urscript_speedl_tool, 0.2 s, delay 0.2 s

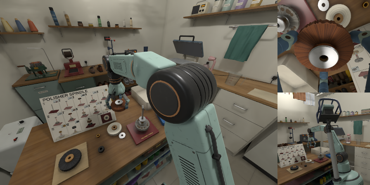R -121 368 441, 1 100 0, -87 1 49, 94, tips 0 -55 146, 47 28 146, -48 28 146. Base. Camera 613, 0 54 84, 100 0 0

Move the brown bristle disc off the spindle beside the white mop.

speedl(in_tool([0.034, 0.068, 0.207, 0.03, -0.01, -0.23]), a=5)
rq_move(113)
set_thumb([0.000, 0.000, 0.000])
set_index([0.000, 0.000, 0.000])
set_middle([0.000, 0.000, 0.000])
set_base([0.000, 0.000, 0.00])
